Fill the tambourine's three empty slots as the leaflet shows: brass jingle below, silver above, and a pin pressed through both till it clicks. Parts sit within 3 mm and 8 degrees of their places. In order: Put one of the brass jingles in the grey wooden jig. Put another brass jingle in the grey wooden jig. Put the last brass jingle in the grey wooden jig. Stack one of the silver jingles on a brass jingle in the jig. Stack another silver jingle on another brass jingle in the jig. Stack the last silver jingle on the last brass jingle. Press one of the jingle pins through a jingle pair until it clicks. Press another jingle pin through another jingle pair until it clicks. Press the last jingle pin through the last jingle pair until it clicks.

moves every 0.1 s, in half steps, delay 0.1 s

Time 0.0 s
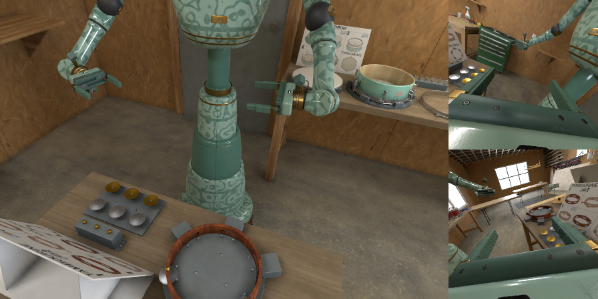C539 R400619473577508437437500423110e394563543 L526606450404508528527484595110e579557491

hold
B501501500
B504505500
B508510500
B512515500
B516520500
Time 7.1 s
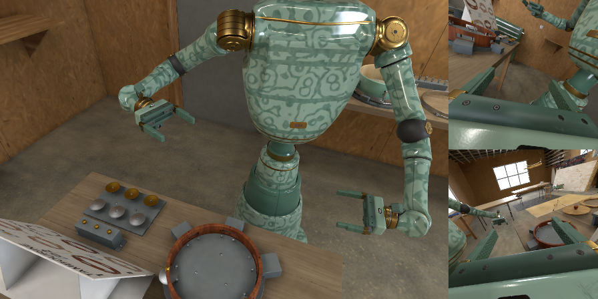C539 R471619416577508437436500423110e458612517 L597675393404508528527484595110e658626434

R498502501 L501514502e503514500
L500510500e503512500
L500508500e502508499
hold
hold
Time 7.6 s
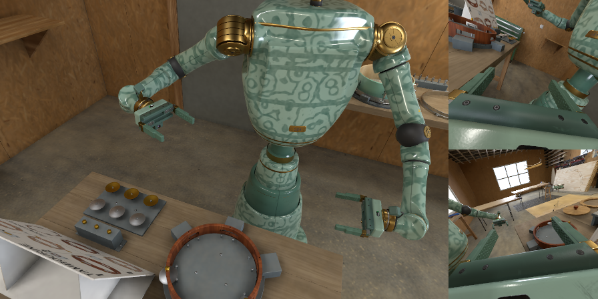C539 R471619416577508437436500423110e457614517 L597677393404508528527484595110e659629434

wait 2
R500500500
R499496496497502500500
R493490488494506499500e499500498
R484484480490512497500e496496498
R475478471488518494500e494494499
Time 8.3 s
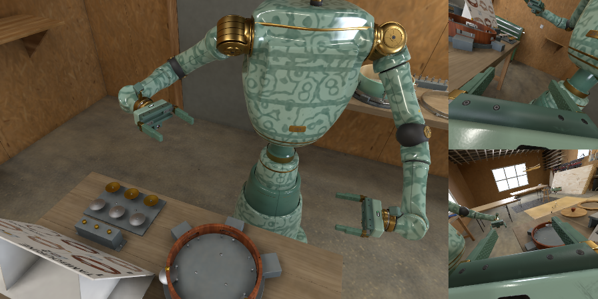C539 R469617414574505433433497426110e457614517 L597677393404508528527484595110e659629434

R466474466485524494500e494496499
R455468459484530495500e493494498
R443466453484538492500e493494498
R429466451484544490500e492492496
R413472451489548489500e492492496
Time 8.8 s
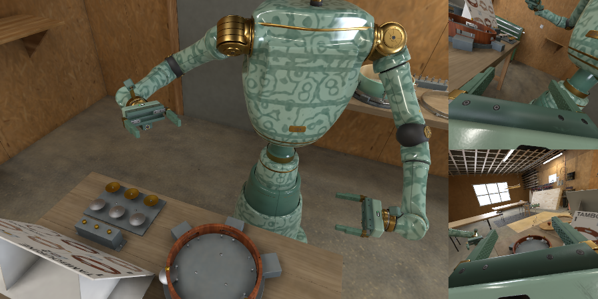C539 R458610404555491417416493446110e455612516 L597677393404508528527484595110e659629434

R402480452495554487500e491492495
R391492458500558484500e491492495
R385508466508560484500e489490496
R382528476515560483500e491490495
R385550489524558482500e491490495
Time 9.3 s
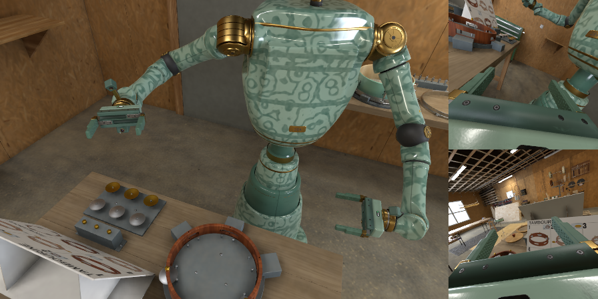C539 R427609392501489401400506498110e451609514 L597677393404508528527484595110e659629434

R392568501532556480500
R406586513542552480500e489490493
R423596525548546477500e488486494
R444604536553536477500e488486494
R463604547554530478500e489490493
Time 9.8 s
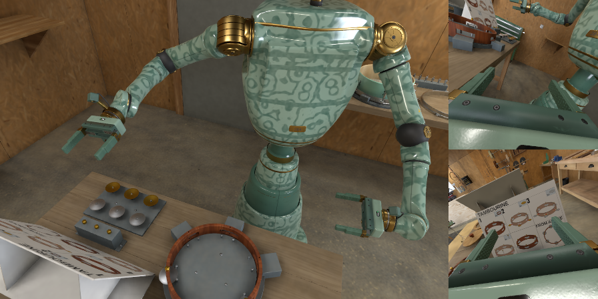C539 R404631396461529413411515544110e448606512 L597677393404508528527484595110e659629434

R482602552555522480500e489488493
R497594555554516478500e490490490
R510580555551510478500e490490490
R516568553546504481500e491490492
R521556550542500482500e491490492
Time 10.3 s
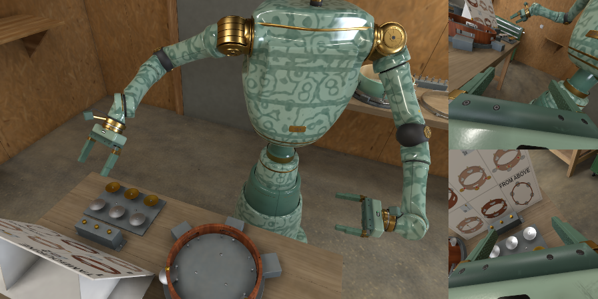C539 R403655411461572442420505560110e446603511 L597677393404508528527484595110e659629434

R522544544535498486500e492492493
R520532535527498486500e493492495
R515520526520498490500e493492495
R510512515513498495500e496496495
R505506509
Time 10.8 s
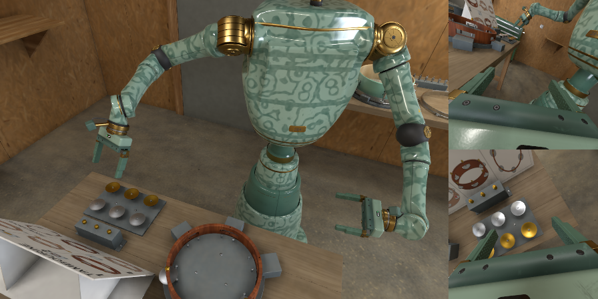C539 R408663419470587460420500559110e445602509 L597677393404508528527484595110e659629434

R501500502502500499500
hold
hold
R500502500500500500460
R500512500500500500460
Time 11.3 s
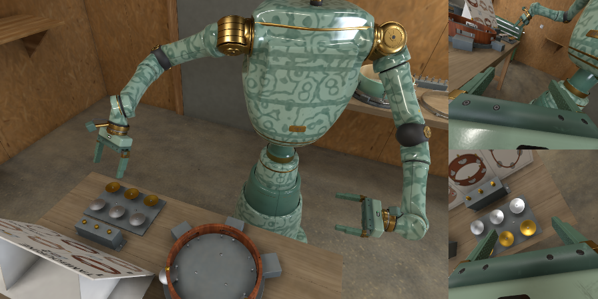C539 R408663419471587460420500559102e445602509 L597677393404508528527484595110e659629434

R497526500500500500460
R494546499500500500486
R493560498
R493552498
R496536501
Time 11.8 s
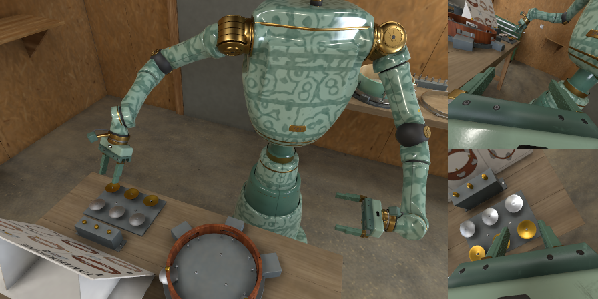C539 R407674419471587461420500559058e445605507 L597677393404508528527484595110e659629434

R498518501
hold
hold
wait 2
R500522500
R500542500e511526491
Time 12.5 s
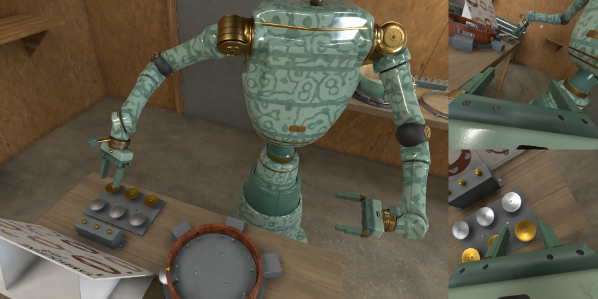C539 R406679419471587461419500559058e446607505 L597677393404508528527484595110e659629434

R500538500
R500522500
R500506500
R501502502
hold
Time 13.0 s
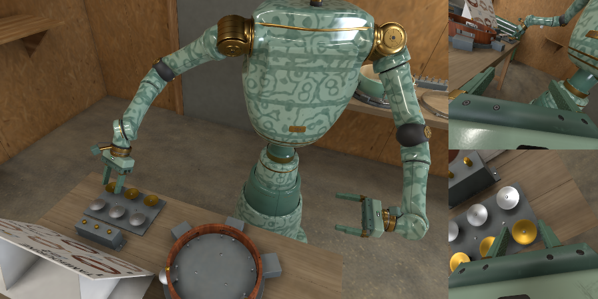C539 R406685419471587460420500559058e447611503 L597677393404508528527484595110e659629434

hold
R500498500498500501485
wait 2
R501500502500500500492
hold
R500498500
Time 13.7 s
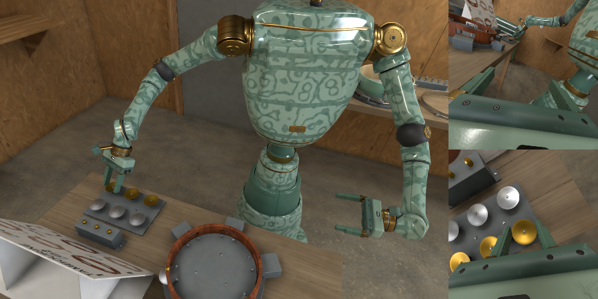C539 R406685419470587460419500559047e447611504 L597677393404508528527484595110e659629434

R500492500
R498478501
R503464500
R515444490500504500500
R532434480502508499500
